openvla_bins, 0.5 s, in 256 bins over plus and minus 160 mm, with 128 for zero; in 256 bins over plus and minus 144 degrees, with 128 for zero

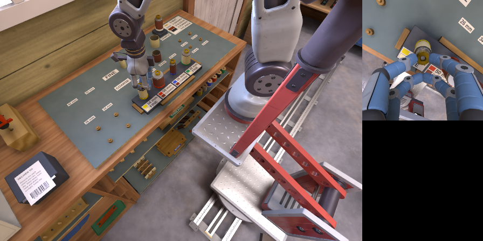R -142 -141 664, 0 50 87, 10 -86 50, 16, tips 19 -15 146, 18 17 146, -18 5 143, -18 -5 142. Base. Camera 1444, 1 -49 -87

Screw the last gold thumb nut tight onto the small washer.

126 132 125 128 137 143 1 128 128 128 128 128 128 128 128 128 128 128 128 128 128 128
